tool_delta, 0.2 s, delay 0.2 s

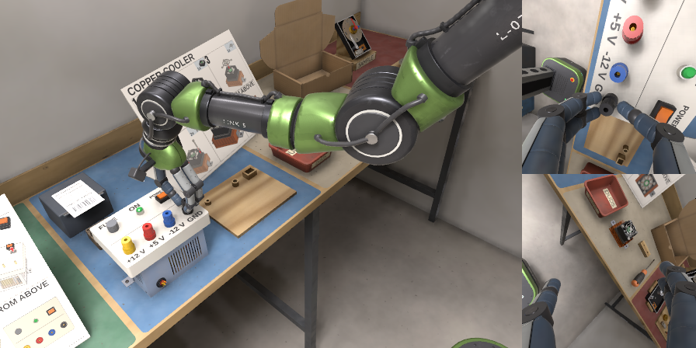R 364 486 888, -44 81 39, -21 -51 83, 126, tips 0 -75 146, 12 74 147, -12 74 147. L -193 559 620, 18 97 -13, -81 22 55, 20, tips 0 19 145, 12 -18 147, -12 -18 146. Base. Camera 703, -4 63 78, 100 7 0

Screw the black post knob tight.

R500500500i500500500m500500500 L499500500500503513487t500493500i500508500m500507500 B500500500
